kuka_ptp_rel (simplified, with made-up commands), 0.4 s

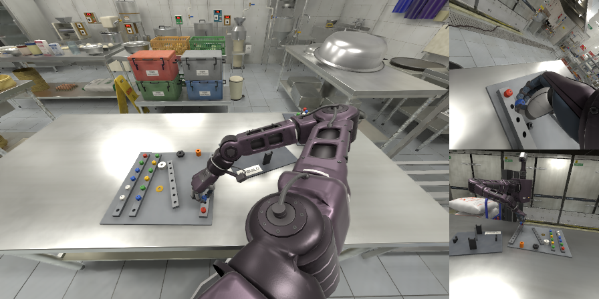R joints 60 94 -82 134 100 -39 -38, 309 -225 62, 2 4 -100, 40 92 4, 8, tips 13 28 104, 21 48 105, 6 51 105, -9 36 47, -18 35 43. Torso joints 606. Base. Head -52 44. Camera 100 -68 531, 44 -57 -70, -79 -61 0

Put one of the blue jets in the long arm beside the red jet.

PTP_REL {A1 -2.28, A2 -1.34, A3 -1.86, A4 -0.58, A5 -4.46, A6 3.08, A7 1.00}
GRIP(0.0)
